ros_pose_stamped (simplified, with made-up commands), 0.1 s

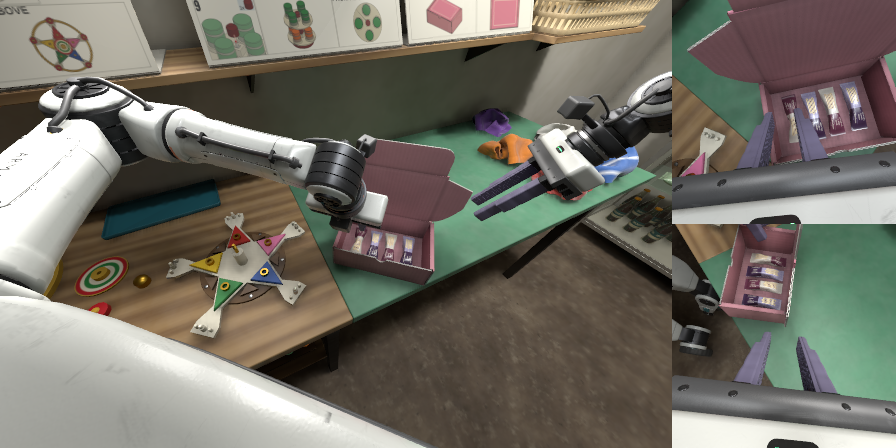R 574 -163 941, -4 51 -86, 100 4 -3, 40. L 484 93 893, 50 0 -87, -2 -100 -1, 32. Base. Head 18 49. Camera 144 24 1279, 63 21 -75, 32 -95 0
right_pose: {position: {x: 0.5739, y: -0.1632, z: 0.9412}, orientation: {x: -0.670, y: -0.692, z: -0.176, w: 0.201}}
right_gripper: {position: 0.0400}
left_pose: {position: {x: 0.4841, y: 0.0933, z: 0.8929}, orientation: {x: -0.966, y: 0.012, z: -0.259, w: 0.001}}
left_gripper: {position: 0.0316}
base: {forward: 0.0000, left: 0.0000, turn_left: 0.000}
head: {pan: 0.321, tilt: 0.848}

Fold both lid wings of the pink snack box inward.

right_pose: {position: {x: 0.5740, y: -0.1628, z: 0.9414}, orientation: {x: -0.671, y: -0.692, z: -0.176, w: 0.201}}
left_pose: {position: {x: 0.4778, y: 0.1344, z: 0.9190}, orientation: {x: -0.967, y: 0.121, z: -0.225, w: -0.006}}
left_gripper: {position: 0.0389}
base: {forward: -0.0001, left: 0.0000, turn_left: 0.000}
